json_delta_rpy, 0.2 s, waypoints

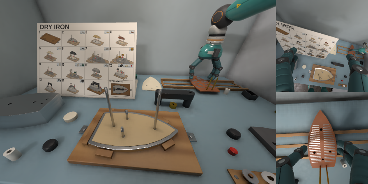R 585 -392 45, 0 -2 -100, -22 -98 2, 78, tips 0 -48 146, 12 47 147, -12 47 147. L 537 63 402, 48 -16 -86, -4 -99 16, 126, tips 0 75 145, 12 -74 147, -12 -74 147. Base. Head -8 32. Camera 197 -12 225, 84 -12 -53, -14 -99 0

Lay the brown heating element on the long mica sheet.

{"right": {"position": {"x": -0.1, "y": -1.0, "z": -13.0}, "rotation": {"roll": -0.1, "pitch": -0.1, "yaw": -0.1}, "thumb": {"thumb_x": 0.0, "thumb_y": -0.1, "thumb_z": 0.2}, "index": {"index_x": 0.0, "index_y": -0.4, "index_z": 0.0}, "middle": {"middle_x": 0.0, "middle_y": 0.4, "middle_z": 0.0}}, "left": {"position": {"x": -0.4, "y": -0.1, "z": 0.2}}, "head": {"pan": -0.1, "tilt": -0.1}}
